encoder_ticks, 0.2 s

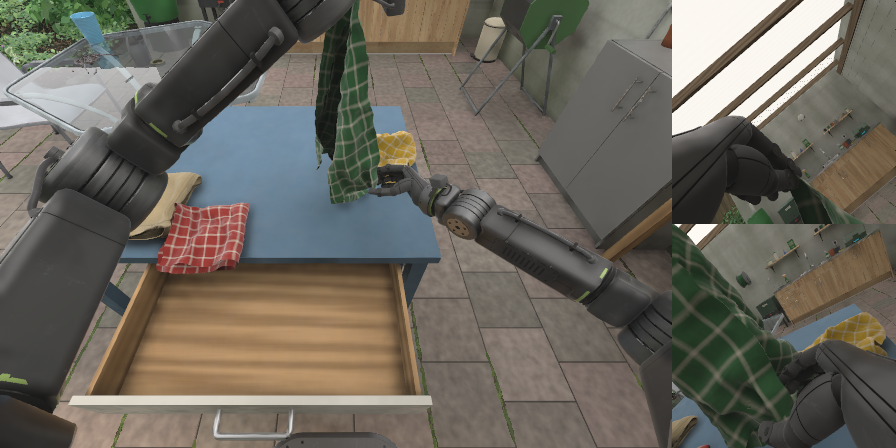R joints 46 47 -61 97 47 -12 93, 602 -84 947, 18 94 -30, 98 -19 0, 37, tips 13 15 104, 18 64 105, 4 65 105, -10 65 102, -23 67 91. L joints 84 13 -54 96 5 -74 54, 647 -15 1291, 81 -11 -57, -57 8 -82, 0, tips 13 -38 105, 20 -42 105, 4 -39 106, -11 -38 102, -23 -39 92. Torso joints 707. Base. Head 0 50. Camera 131 -1 1373, 64 0 -77, 0 -100 0
2568,2578,1352,3156,2584,1908,3108,37,13,15,104,18,64,105,4,65,105,-10,65,102,-23,67,91,3001,2196,1431,3136,2107,1207,2668,0,13,-38,105,20,-42,105,4,-39,106,-11,-38,102,-23,-39,92,707,0,0,2048,2048,2616

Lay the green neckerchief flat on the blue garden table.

2562,2576,1358,3158,2578,1904,3110,37,13,14,104,18,64,105,4,65,105,-10,65,102,-23,67,91,3001,2196,1431,3136,2107,1207,2668,0,14,-54,98,17,-32,102,4,-34,103,-11,-38,102,-23,-39,92,707,0,0,2048,2046,2616
